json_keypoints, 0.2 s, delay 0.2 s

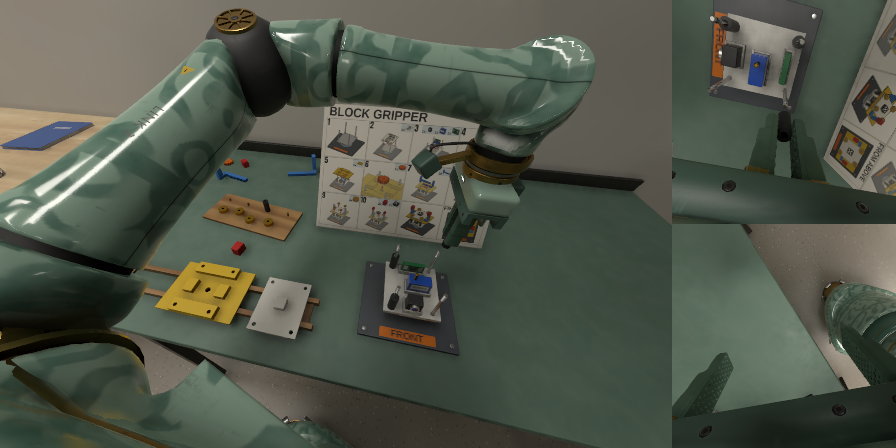R 387 -351 197, 1 0 -100, -100 5 -1, 110. L 496 -13 165, -1 0 -100, 96 29 0, 14. Base. Head 29 46. Camera 185 38 444, 61 33 -72, 48 -88 0
{"right": {"points": [386.2, -351.0, 317.5, 451.9, -354.0, 197.9, 322.0, -347.6, 197.1]}, "left": {"points": [496.4, -13.5, 284.8, 511.8, -8.1, 164.7, 479.6, -17.9, 164.9]}, "base": [0.0, 0.0, 0.000], "head": [0.499, 0.799]}

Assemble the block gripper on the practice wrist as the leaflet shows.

{"right": {"points": [386.1, -350.5, 317.6, 451.8, -353.5, 198.0, 322.0, -347.1, 197.2]}, "left": {"points": [496.2, -10.7, 279.4, 505.1, -7.6, 159.4, 486.0, -13.5, 159.5]}, "base": [0.1, 0.0, 0.000], "head": [0.498, 0.800]}
